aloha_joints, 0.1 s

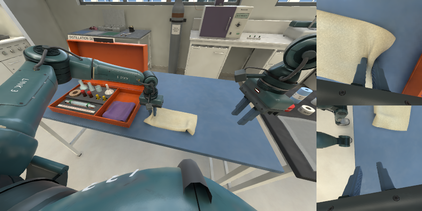R joints 104 53 -92 113 -73 90 137, 405 -189 178, -3 14 -99, 97 23 0, 31. L joints 98 32 -116 92 -83 66 56, 490 146 14, 0 -4 -100, 2 100 -4, 13. Torso joints 377. Base. Head 14 44. Camera 109 20 459, 70 17 -69, 24 -97 0
[1.704, 0.561, -2.018, 1.605, -1.442, 1.156, 0.971, 0.11, 1.819, 0.932, -1.601, 1.972, -1.274, 1.562, 2.390, 0.28, 0.377, 0.000, 0.000, 0.000, 0.245, 0.768]

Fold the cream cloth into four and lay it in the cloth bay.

[1.698, 0.559, -2.019, 1.605, -1.446, 1.148, 0.974, 0.08, 1.818, 0.931, -1.601, 1.970, -1.274, 1.562, 2.388, 0.28, 0.377, 0.000, 0.000, 0.000, 0.244, 0.768]
